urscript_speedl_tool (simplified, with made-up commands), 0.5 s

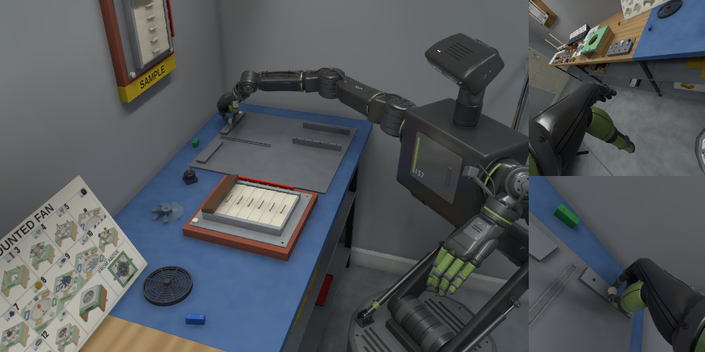R -164 900 1731, 8 95 28, -93 -2 36, 4, tips 15 33 124, 16 60 125, 7 44 65, -10 41 58, -22 41 52. L 365 743 723, 0 100 0, 89 0 46, 96, tips 15 12 123, 21 -106 124, 4 -106 125, -13 -107 122, -28 -104 102. Base. Camera 1744, -2 56 83, 100 3 0

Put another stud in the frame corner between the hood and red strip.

right: speedl(in_tool([0.130, -0.069, -0.109, -0.13, 0.00, -0.41]), a=5)
right: rq_move(255)
right: set_thumb([0.000, 0.000, 0.000])
right: set_index([0.000, 0.000, 0.000])
right: set_middle([0.000, 0.002, -0.003])
right: set_ring([-0.001, 0.005, -0.004])
right: set_little([0.000, 0.000, 0.000])
left: speedl(in_tool([0.000, 0.000, 0.000, 0.00, 0.00, 0.00]), a=5)
left: rq_move(0)
left: set_thumb([0.000, 0.000, 0.000])
left: set_index([0.000, 0.000, 0.000])
left: set_middle([0.000, 0.000, 0.000])
left: set_ring([0.000, 0.000, 0.000])
left: set_little([0.000, 0.000, 0.000])
set_base([0.000, 0.000, 0.000])
